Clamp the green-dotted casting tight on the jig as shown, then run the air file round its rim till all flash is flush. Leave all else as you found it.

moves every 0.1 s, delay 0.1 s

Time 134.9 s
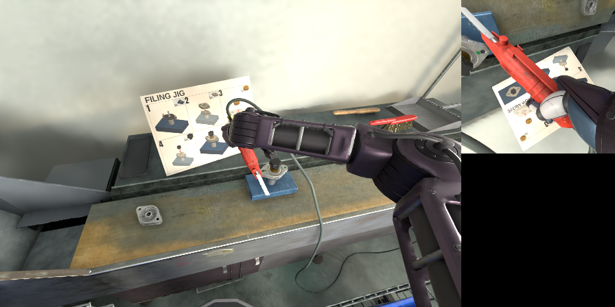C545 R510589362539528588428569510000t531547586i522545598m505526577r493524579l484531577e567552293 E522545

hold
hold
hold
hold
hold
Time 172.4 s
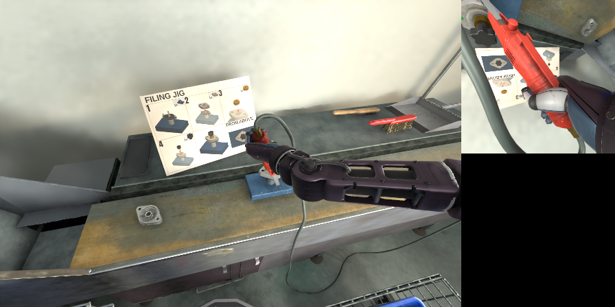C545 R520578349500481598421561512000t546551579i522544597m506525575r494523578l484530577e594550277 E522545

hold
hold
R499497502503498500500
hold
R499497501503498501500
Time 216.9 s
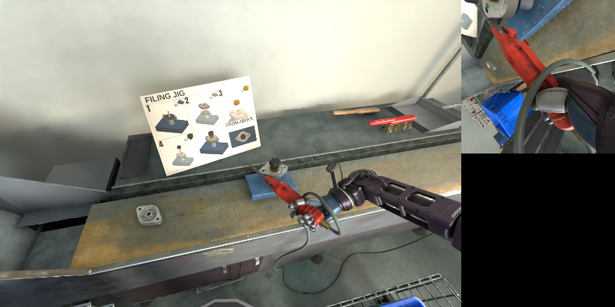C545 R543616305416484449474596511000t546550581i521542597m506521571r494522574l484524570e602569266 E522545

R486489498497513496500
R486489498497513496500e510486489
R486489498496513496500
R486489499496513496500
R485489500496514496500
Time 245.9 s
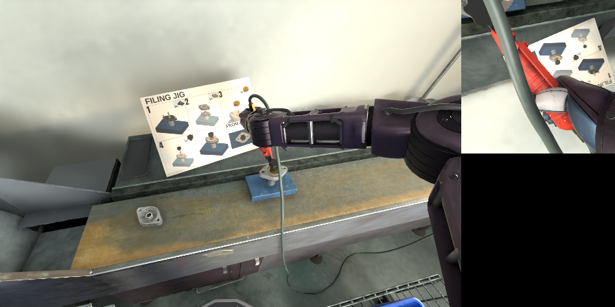C545 R524582374545503589433567531000t546549581i520541596m506520570r495522572l484522569e566537291 E522545

R502498497496505502500
R502498498496505502500
R502498498496505502500
R503499497496505502500
R503499497496505502500
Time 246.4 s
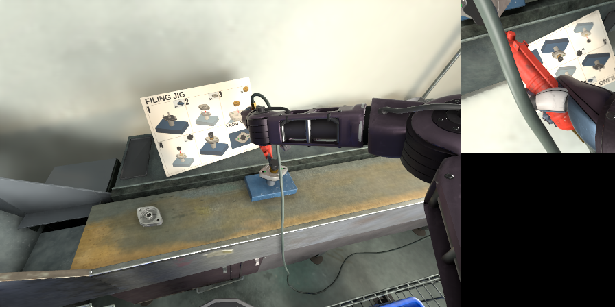C545 R526582375550504586434566536000t546549581i520541596m506520570r495522572l484522569e566537291 E522545

R503499497496506502500
R503498497496506502500
R503498497496505502500
R503498497496505502500
R503499497496505501500
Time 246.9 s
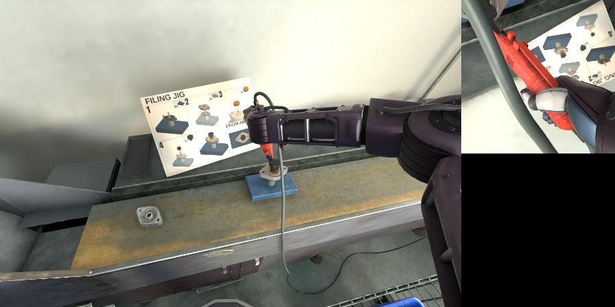C545 R528581375555504583435564540000t546549581i520541596m506520570r495522572l484522569e565538291 E522545

R502499496496504501500
R501499496496503501500
R501498496
hold
hold
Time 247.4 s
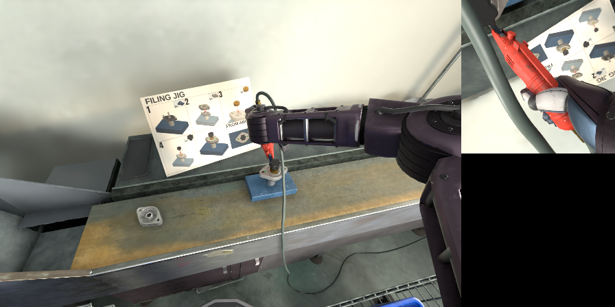C545 R529581375558504581436564543000t546550581i520541596m506520570r495522572l484522569e565538291 E522545

hold
hold
R499499496
hold
hold
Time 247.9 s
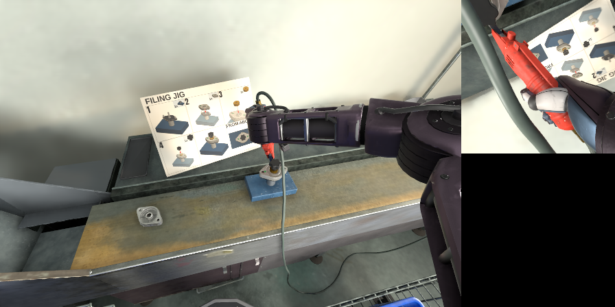C545 R529581375558504581436564543000t546549581i520541596m506520570r495522572l484522569e565538291 E522545

R500499496
hold
R501499497495502501500
R501499497
R500499497495501501500
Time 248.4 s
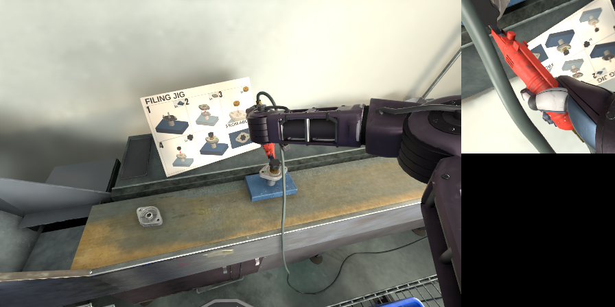C545 R530581375559505581436564543000t546549581i520541596m506520570r495522572l484522569e565538291 E522545

R500498497495501501500
R500498496
hold
R499499496
R499499496
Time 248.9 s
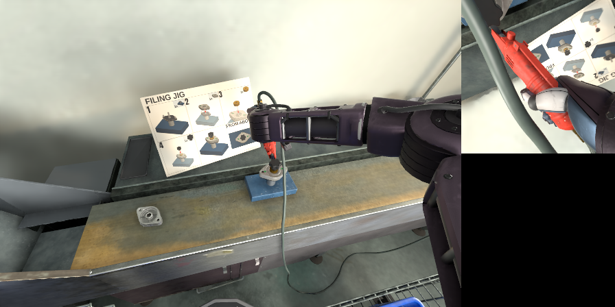C545 R531581375558505581437565542000t546549581i520541596m506520570r495522572l484522569e565537291 E522545

hold
R499499496
R499499496
hold
R499498496
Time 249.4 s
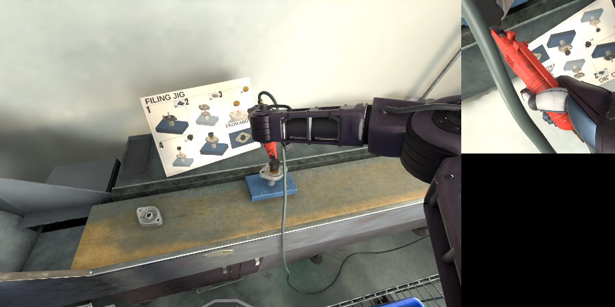C545 R531581375559505581437565542000t546549581i520541596m506520570r495522572l484522569e566537291 E522545

R499498496
R499499496
R499499496
R499499496
R499499496
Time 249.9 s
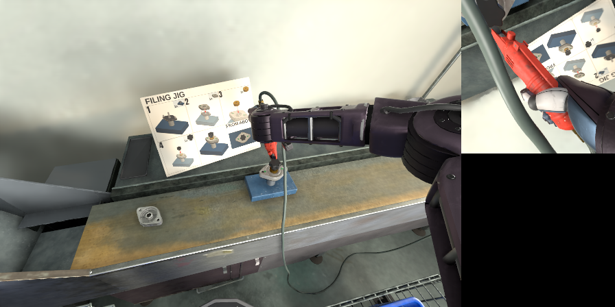C545 R531581375559505581437565542000t546549581i520541596m506520570r495522572l484522569e566537291 E522545

R499499496
R499499496
hold
R499499496
hold
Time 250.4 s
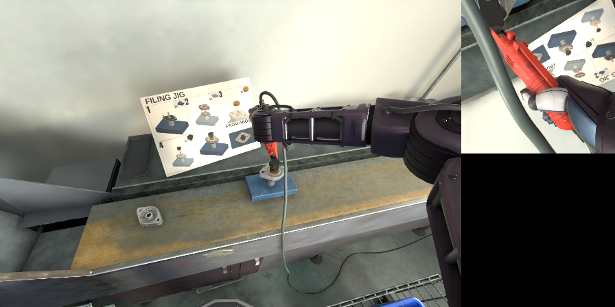C545 R532581375559505581437565542000t546549581i520541596m506520570r495522572l484522569e567537291 E522545

R500499496
hold
hold
R499498496
hold
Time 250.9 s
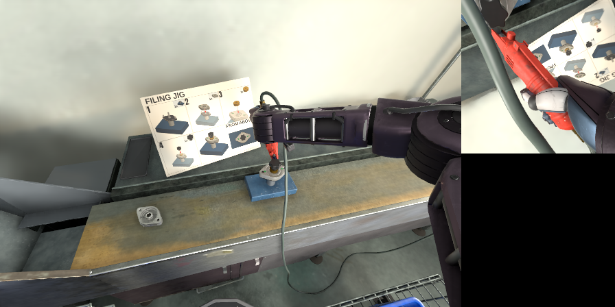C545 R532581375559505581437565542000t546549581i520541596m506520570r495522572l484522569e567537290 E522545

R499498496
R499499496
R500499496
hold
hold
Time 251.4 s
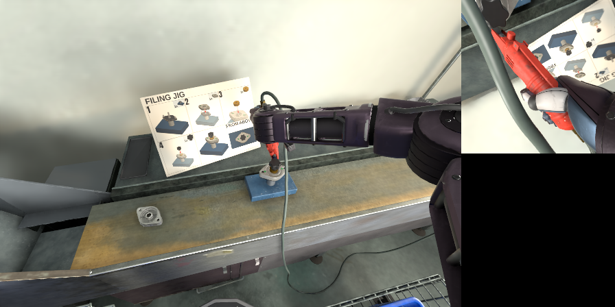C545 R533581374559505581437565542000t546549581i520541596m506520570r495522572l484522569e568537290 E522545

R499499496
hold
R499499496
R499499496
hold
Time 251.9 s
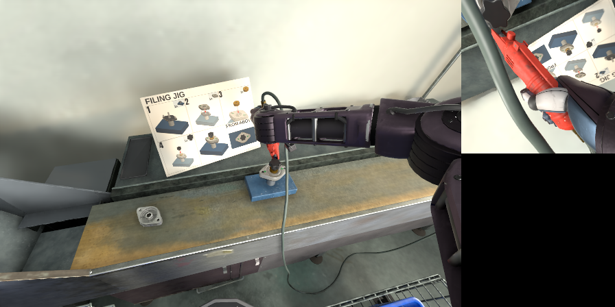C545 R533581374559505581437565542000t546549581i520541596m506520570r495522572l484522569e568537290 E522545

R500498496
hold
hold
R499499496
hold
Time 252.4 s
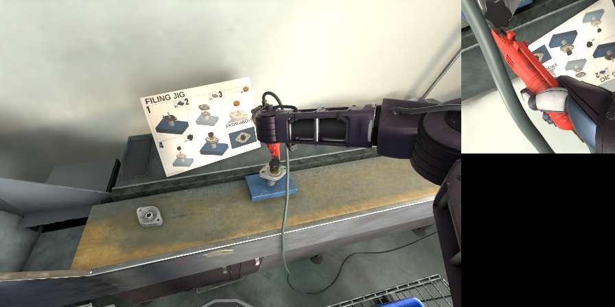C545 R534581374559505581437565542000t546549581i520541596m506520570r495522572l484522569e568537290 E522545

hold
hold
hold
hold
hold
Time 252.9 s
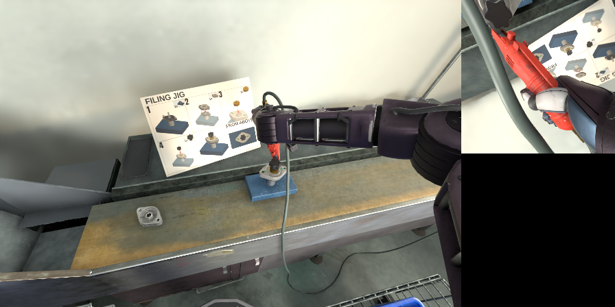C545 R534581374559505581436565542000t546549581i520541596m506520570r495522572l484522569e569537290 E522545

hold
hold
hold
R498499497495501501500
R499499497495500502500
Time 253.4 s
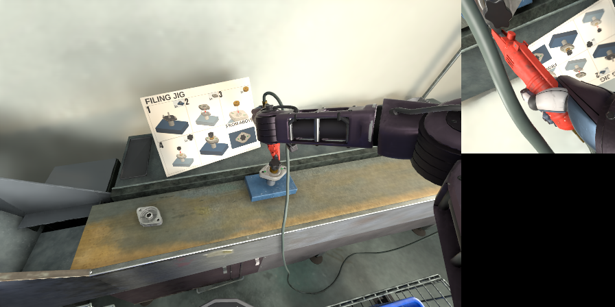C545 R534581374559505581436565542000t546549581i520541596m506520570r495522572l484522569e568537290 E522545

hold
hold
R499499496
R499499496495501501500
R500499496
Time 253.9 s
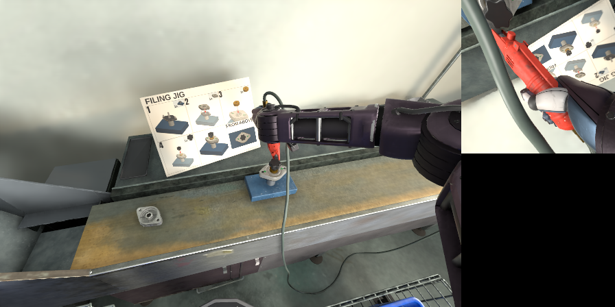C545 R534581374558506581436565541000t546549581i520541596m506520570r495522572l484522569e569537290 E522545

R500498496
hold
R499498496496501501500
R499499496
hold
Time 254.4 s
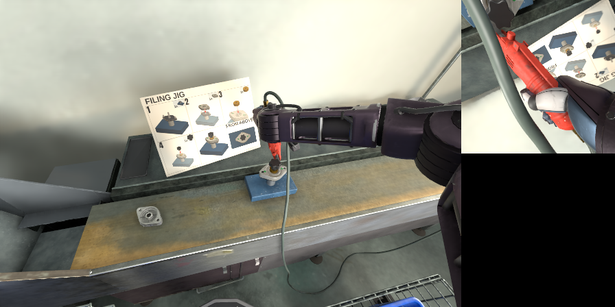C545 R534581374557506582436565540000t546549581i520541596m506520570r495522572l484522569e570537289 E522545

R500499496
hold
hold
R499499496
hold
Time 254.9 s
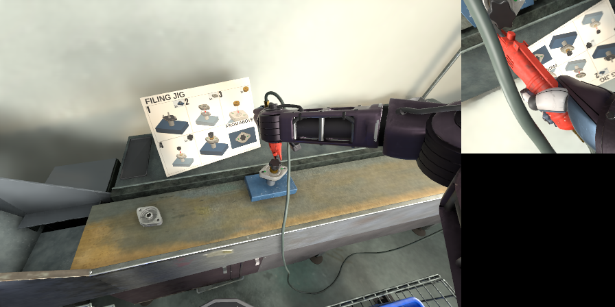C545 R535581374557506582436565540000t546549581i520541596m506520570r495522572l484522569e570537289 E522545

R499499496
R499499496
hold
R499499496
R499499496
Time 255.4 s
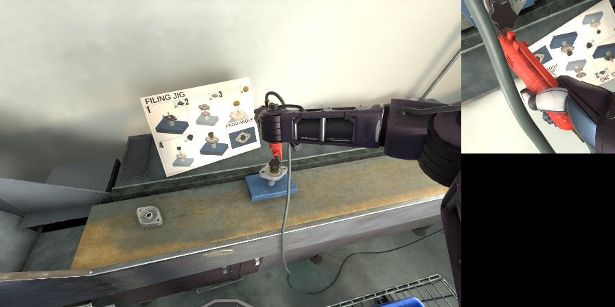C545 R535581374557506582436565540000t546549581i520541596m506520570r495522572l484522569e570537289 E522545

hold
R499499496
R499499496
R499499496
R499499496
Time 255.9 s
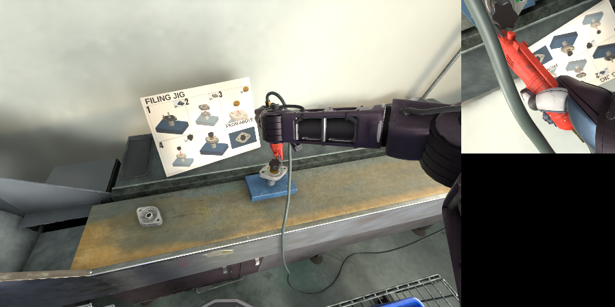C545 R536581374557506582436565540000t546549581i520541596m506520570r495522572l484522569e571537289 E522545

R499499496
R499499496
R500499496
hold
hold
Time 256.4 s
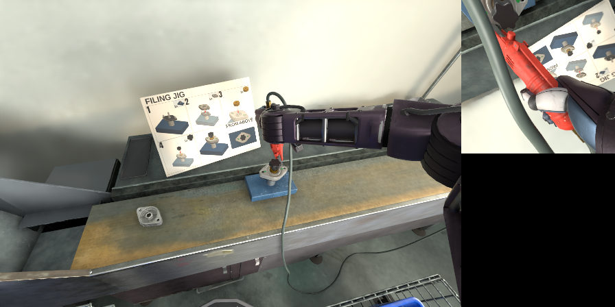C545 R536581373557506582435565540000t546549581i520541596m506520570r495522572l484522569e571537289 E522545

R499499496
R500499496
hold
hold
R499499496
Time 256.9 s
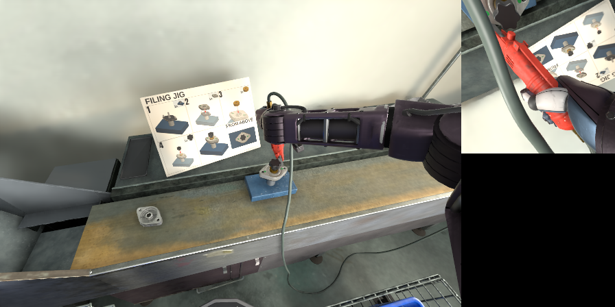C545 R537581373557506582436565540000t546549581i520541596m506520570r495522572l484522569e572537288 E522545

hold
R500499496
R500499496
R500499496
hold
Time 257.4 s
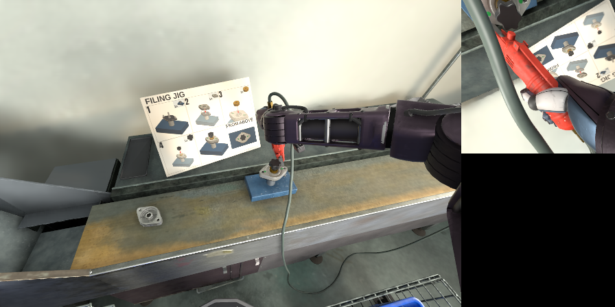C545 R537581373557506582436565540000t546549581i520541596m506520570r495522572l484522569e572537288 E522545

hold
R498498496
hold
hold
hold
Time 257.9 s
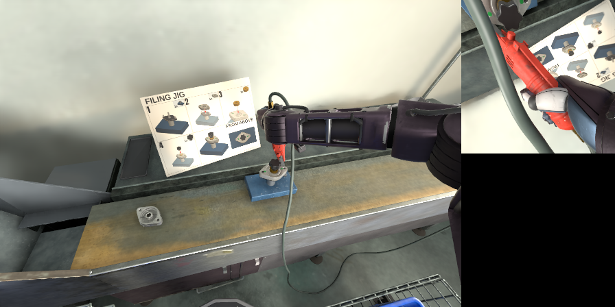C545 R538581373557506582436565540000t546549581i520541596m506520570r495522572l484522569e572537288 E522545

hold
hold
hold
hold
hold
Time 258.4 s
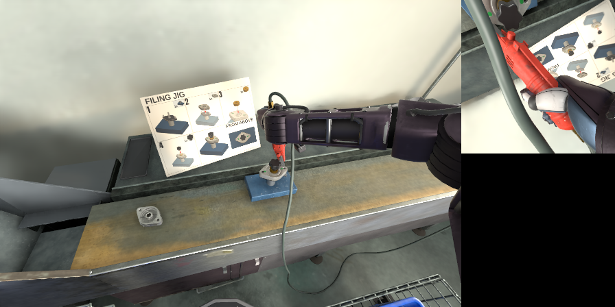C545 R538581373557506582436565540000t546549581i520541596m506520570r495522572l484522569e572537288 E522545

hold
R499499496496502501500
R501499495497504502500
R502499495498505502500
R502499494498505502500
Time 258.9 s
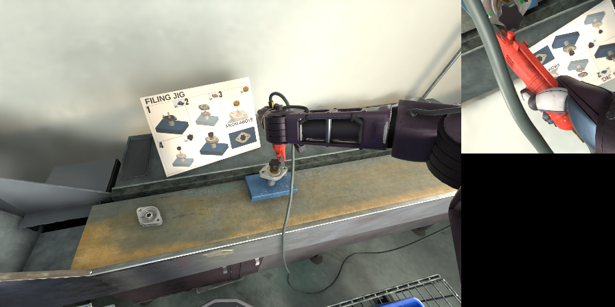C545 R539581373560506580437564543000t546549581i520541596m506520570r495522572l484522569e572537288 E522545

R501499494497505502500
R502498494497506502500
R502498495497505502500
R501498495497505502500
R501499496
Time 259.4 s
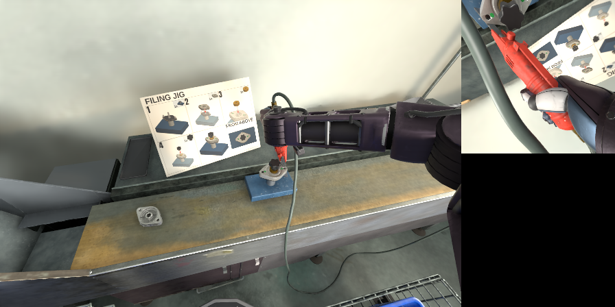C545 R541581372564505576439563548000t546549581i520541596m506520570r495522572l484522569e572537288 E522545

R502499496496505503500
R503499496496507503500
R503498496497509503500
R502499497497509503500
R503498497497510503500e491496503
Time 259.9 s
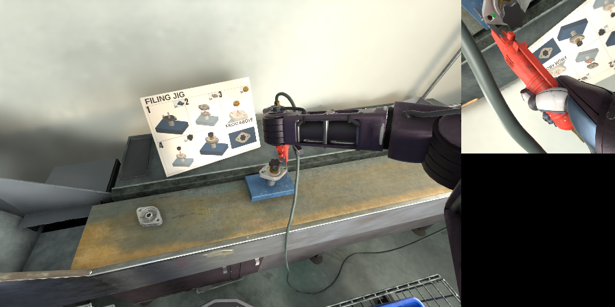C545 R543581371571505570443562554000t546549582i520541596m506520570r495522572l484522569e571538289 E522545

R503498497497510503500
R503498496497510504500
R504499496497511504500
R504499496497511504500
R503498496498511504500
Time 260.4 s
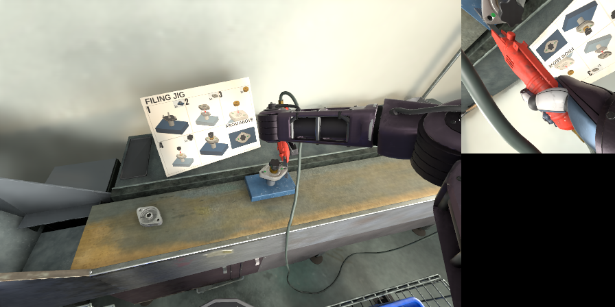C545 R547581371582506557451560563000t546549582i520541596m506520570r495522572l484522569e567538290 E522545

R502498495498510504500
R502498495498510504500
R502499495497510504500
R502499495497511504500e490498503
R502499495498511504500e488495503
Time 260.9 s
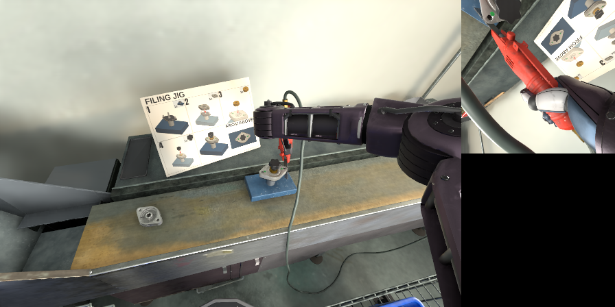C545 R551581370590506544461558571000t546549582i520541596m506520570r495522572l484522569e564538292 E522545

R501498495498510504500
R501497494498510504500
R501498494498510505500
R501498494499511505500e491498502
R501499494499510505500e488494502
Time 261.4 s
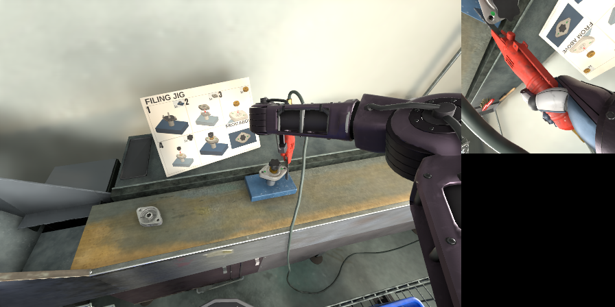C545 R554580368595507529472556578000t546549582i520541596m506520570r495522572l484522569e560538293 E522545

R500498494498510504500e486491501
R500498494498510504500e486492501
R500498494499510505500e485492502
R500498494500510505500e486493501
R500498494500510505500e485494502
